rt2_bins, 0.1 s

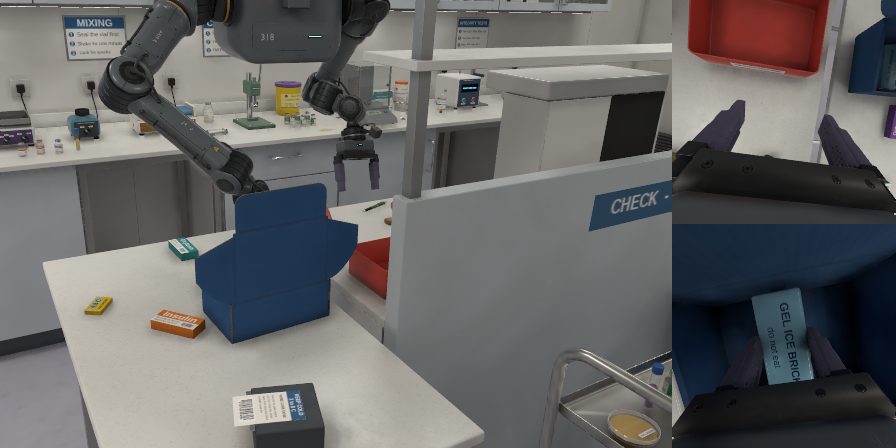R 419 -209 78, 34 3 -94, 10 -100 0, 57. L 236 129 225, 37 -6 -93, 0 -100 7, 94. Base. Camera 1613 -672 725, -82 44 -36, 46 89 3

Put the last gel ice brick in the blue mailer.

0 128 128 121 128 128 128 126 128 128 128 128 128 128 0 128 128 128
